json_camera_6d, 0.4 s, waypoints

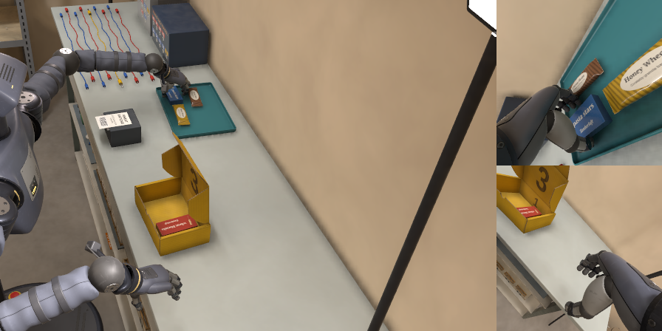R -224 311 1314, -4 73 68, 77 -42 49, 64, tips 15 7 124, 21 86 125, 4 86 125, -12 87 122, -27 85 110. L -300 -293 2250, -25 48 84, -91 19 -37, 67, tips 15 -5 124, 21 -87 125, 4 -88 125, -13 -88 122, -27 -89 109. Base. Camera 1260, 10 -76 -64
{"right": {"position": [-0.224, 0.311, 1.314], "rotation": [-0.639, -0.544, 0.544, 0.768, -0.415, 0.488], "gripper": 0.064, "thumb": [0.015, 0.007, 0.124], "index": [0.021, 0.086, 0.125], "middle": [0.004, 0.086, 0.125], "ring": [-0.012, 0.087, 0.122], "little": [-0.027, 0.085, 0.110]}, "left": {"position": [-0.300, -0.293, 2.250], "rotation": [0.336, 0.859, -0.387, -0.909, 0.187, -0.372], "gripper": 0.067, "thumb": [0.015, -0.005, 0.124], "index": [0.021, -0.087, 0.125], "middle": [0.004, -0.088, 0.125], "ring": [-0.013, -0.088, 0.122], "little": [-0.027, -0.089, 0.109]}, "base": [0.000, 0.000, 0.000]}

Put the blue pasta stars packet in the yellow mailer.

{"right": {"position": [-0.224, 0.311, 1.314], "rotation": [-0.639, -0.544, 0.544, 0.768, -0.415, 0.488], "gripper": 0.064, "thumb": [0.015, 0.007, 0.124], "index": [0.021, 0.087, 0.125], "middle": [0.004, 0.086, 0.125], "ring": [-0.012, 0.087, 0.122], "little": [-0.027, 0.086, 0.109]}, "left": {"position": [-0.305, -0.291, 2.247], "rotation": [0.335, 0.859, -0.387, -0.909, 0.187, -0.373], "gripper": 0.057, "thumb": [0.015, -0.010, 0.124], "index": [0.021, -0.082, 0.125], "middle": [0.004, -0.083, 0.125], "ring": [-0.013, -0.083, 0.122], "little": [-0.027, -0.086, 0.109]}, "base": [0.000, 0.000, 0.000]}
